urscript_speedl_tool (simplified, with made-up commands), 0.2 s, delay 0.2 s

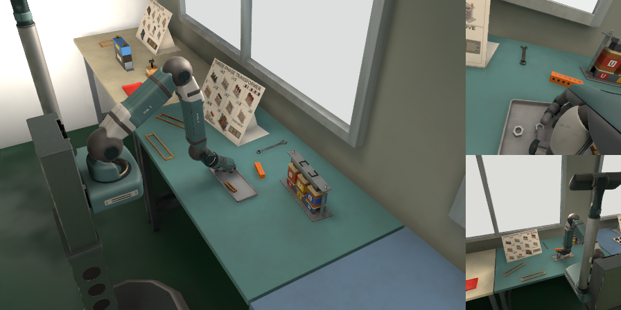R -45 1141 1449, -8 91 41, 100 5 8, 2, tips 18 34 106, 19 57 108, 6 44 69. Base. Camera 1994, 0 59 81, 100 1 0

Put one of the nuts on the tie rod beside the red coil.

speedl(in_tool([0.018, 0.156, -0.158, -0.11, 0.02, 0.23]), a=5)
rq_move(255)
set_thumb([-0.004, 0.005, -0.002])
set_index([-0.002, -0.006, -0.002])
set_middle([0.000, 0.000, 0.000])
set_base([0.000, 0.000, 0.00])
